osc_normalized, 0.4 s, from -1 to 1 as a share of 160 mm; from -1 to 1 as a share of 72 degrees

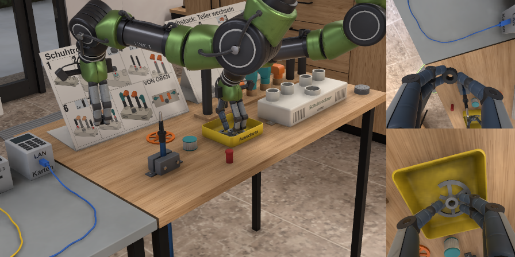R 416 -318 28, -5 5 -100, -77 64 7, 30, tips 0 -23 145, 12 24 146, -12 24 146. L 637 69 206, -5 7 -100, 60 -80 -9, 18, tips 0 19 144, 12 -16 146, -12 -17 146. Base. Camera 90 1125 685, 27 -87 -41, -96 -27 -5

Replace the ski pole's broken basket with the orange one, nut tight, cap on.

[0.142, 0.044, 0.288, 0.000, -0.001, 0.013, 0.43, 0.000, 0.000, 0.000, 0.000, 0.000, 0.000, 0.000, -0.006, -0.002, 0.000, 0.000, 0.000, 0.000, 0.000, 0.000, 0.95, 0.000, 0.000, 0.000, 0.000, 0.000, 0.000, 0.000, 0.000, 0.000, 0.000, 0.000, 0.000]
